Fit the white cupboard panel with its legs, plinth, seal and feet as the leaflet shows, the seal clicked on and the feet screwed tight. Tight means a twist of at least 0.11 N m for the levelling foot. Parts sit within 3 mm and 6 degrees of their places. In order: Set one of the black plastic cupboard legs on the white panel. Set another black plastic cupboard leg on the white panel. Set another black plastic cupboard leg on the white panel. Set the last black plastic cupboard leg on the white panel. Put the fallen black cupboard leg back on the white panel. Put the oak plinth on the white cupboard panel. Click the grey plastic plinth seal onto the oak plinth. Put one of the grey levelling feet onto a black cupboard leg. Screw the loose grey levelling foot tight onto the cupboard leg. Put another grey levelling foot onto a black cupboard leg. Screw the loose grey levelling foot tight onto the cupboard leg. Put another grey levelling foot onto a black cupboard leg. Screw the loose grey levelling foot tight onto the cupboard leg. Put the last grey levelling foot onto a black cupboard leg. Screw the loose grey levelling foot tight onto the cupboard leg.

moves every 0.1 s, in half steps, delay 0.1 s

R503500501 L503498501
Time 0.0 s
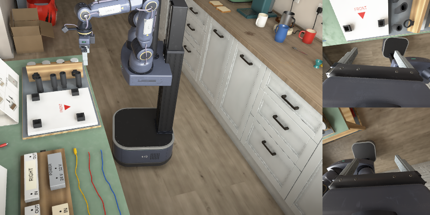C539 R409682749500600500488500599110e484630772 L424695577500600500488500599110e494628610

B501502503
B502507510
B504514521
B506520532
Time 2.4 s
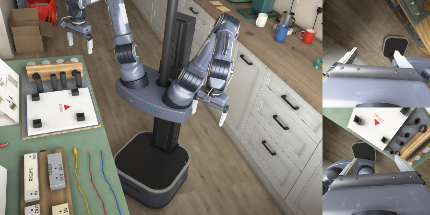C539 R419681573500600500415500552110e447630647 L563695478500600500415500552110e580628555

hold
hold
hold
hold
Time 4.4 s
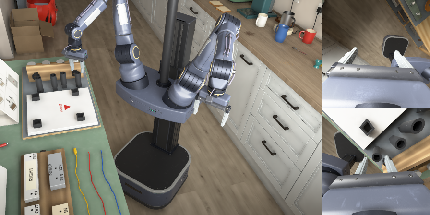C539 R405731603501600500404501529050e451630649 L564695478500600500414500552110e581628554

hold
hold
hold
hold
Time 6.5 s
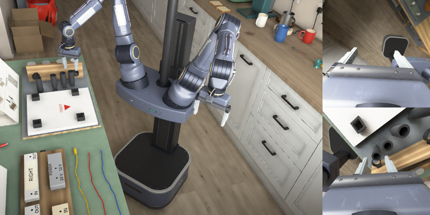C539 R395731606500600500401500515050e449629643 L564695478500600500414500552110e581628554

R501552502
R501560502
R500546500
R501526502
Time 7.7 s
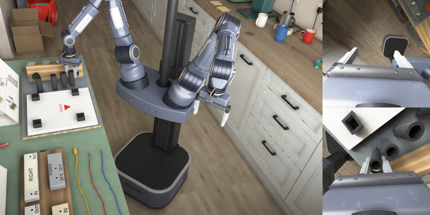C539 R395743606499600500401499515031e444628632 L564695478500600500414500552110e581628554

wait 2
R504458499
R506420492498498501500
R513408470498490501500
R522430446499484498500
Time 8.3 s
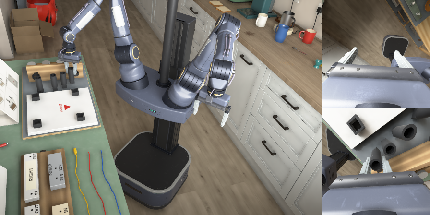C539 R396735605499600500401499514031e447629641 L564695478500600500414500552110e581628554

R532470418502478499500
R535510404502474499500
R535528408500474500500
R527526430499480498500
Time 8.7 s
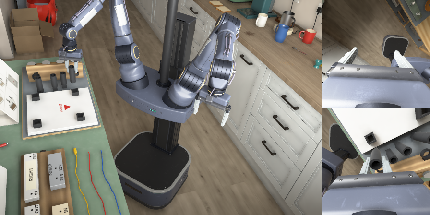C539 R400727593499600500400499502031e447629639 L564695479500600500414500552110e581628554

R518516460
R506506485498496501500
hold
hold
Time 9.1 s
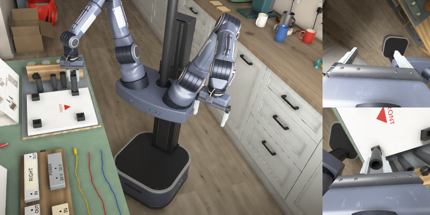C539 R405732580500600500400500491031e444628631 L564695478500600500414500552110e581628554

hold
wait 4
R499500503
R499504503
R499506503
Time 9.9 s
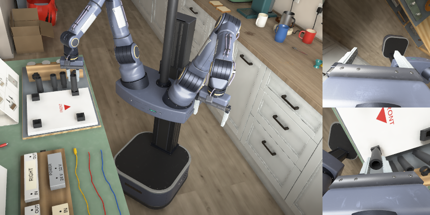C539 R405732580499600500400499490031e444628631 L564695478500600500414500552110e581628554

R501508502
R501508502
R501508504
hold
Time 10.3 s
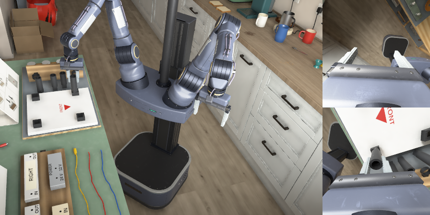C539 R405734580499600500400499490031e444628630 L564695478500600500414500552110e581628554

hold
R501496502
R501492502502500499500
hold
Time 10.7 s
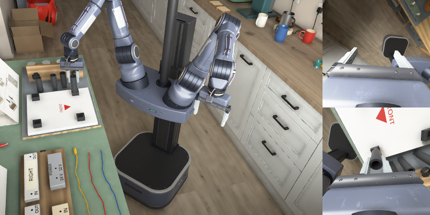C539 R405733580500600500400500490031e444628630 L564695478500600500414500552110e581628554

R501500502
R501506502
R501508502
hold
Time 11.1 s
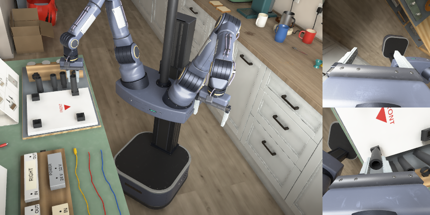C539 R404733580500600501400500490031e444628629 L564695478500600500414500552110e581628554

R501504502
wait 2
R499504503
R499502503
R498502501
R500502500
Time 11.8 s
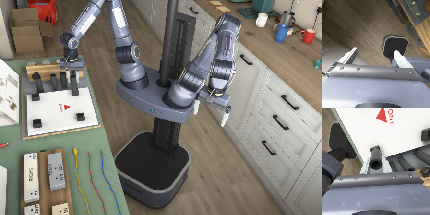C539 R404734580500600500400500490031e443628629 L564695478500600500414500552110e581628554

R502502499
R504502501
R505502503
R504502505
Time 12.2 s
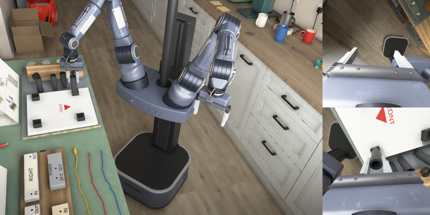C539 R404734580500600501400500490031e444628629 L564695478500600500414500552110e581628554

R502502506
R500502506
R498502507
R497502505
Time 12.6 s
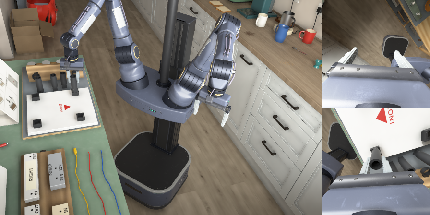C539 R405734580500600500400500490031e444628630 L564695478500600500414500552110e581628554

hold
R498502501
R500502500
hold
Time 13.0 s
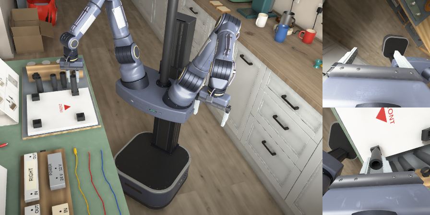C539 R404734581500600500400500490031e444628629 L564695478500600500414500552110e581628554

R503504501
hold
hold
R501496502500496500500
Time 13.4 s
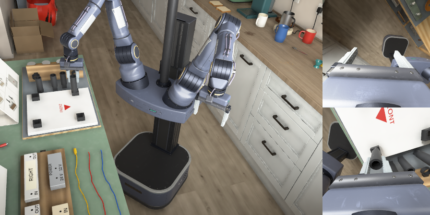C539 R404734580500600500400500490031e444628629 L564695478500600500414500552110e581628554

R501490502500492500500
R501494502
R501502502
R501508502
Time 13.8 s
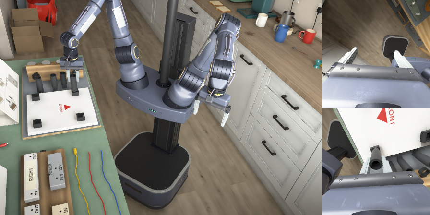C539 R404733580499600500401500487031e444628630 L564695478500600500414500552110e581628554

R501506502
R501504502
hold
hold
hold
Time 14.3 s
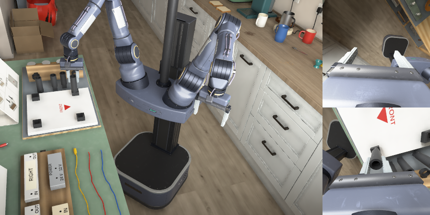C539 R404734580500600500401500487031e444628629 L564695478500600500414500552110e581628554

R498502501
hold
R499502498
R502502499
R504502501
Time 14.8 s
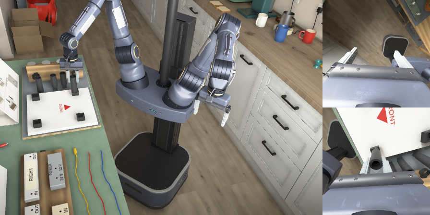C539 R404734580500600501401500487031e443628629 L564695478500600500414500552110e581628554

R505502503
R504502505
R502502506
R500502506
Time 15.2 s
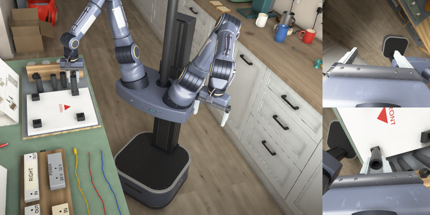C539 R405734580499600500401499487031e444628630 L564695478500600500414500552110e581628554

hold
R497502505
R497502503
R498502501
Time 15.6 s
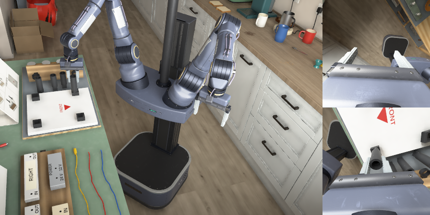C539 R404734581500600500401500487031e444628630 L564695478500600500414500552110e581628554

R500502500
R503502501
hold
R503504501
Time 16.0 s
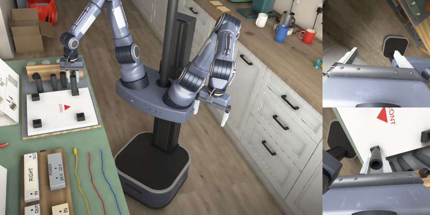C539 R404734581499600500401499487031e444628629 L564695478500600500414500552110e581628554

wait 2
R501496502500506500500
R501490502499512498500
R501492502499510498500
R501500502
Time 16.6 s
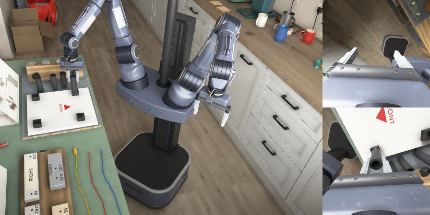C539 R404733580500600500400500491031e444628630 L564695478500600500414500552110e581628554

R501508502
R501508502
R501504502
hold
